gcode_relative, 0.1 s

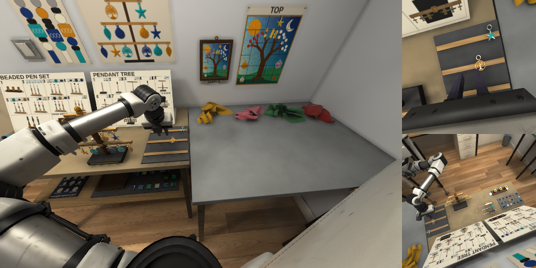R 744 -85 83, 33 -12 -94, -36 -93 0, 24. Base. Camera 246 -37 483, 68 -33 -66, -44 -90 0

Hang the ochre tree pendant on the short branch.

G91 G1 X5.0 Y-9.6 Z-5.9 A1.8 B3.8 C0.1 S24.2
